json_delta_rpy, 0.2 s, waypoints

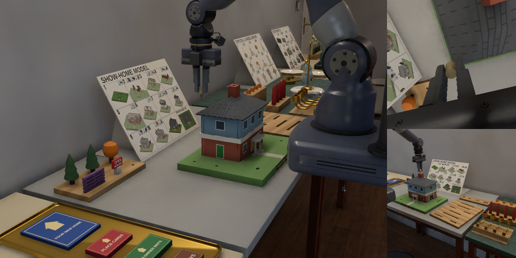R 482 -27 232, 0 1 -100, -100 2 0, 15. Base. Camera -77 1117 509, 44 -85 -30, -89 -45 -1

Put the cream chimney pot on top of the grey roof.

{"arm": {"position": {"x": -57.7, "y": -63.0, "z": 50.0}, "rotation": {"roll": -0.1, "pitch": 0.1, "yaw": -0.2}, "grip": 0.00}, "base": {"forward": 0.0, "left": 0.6, "turn_left": 0.0}}
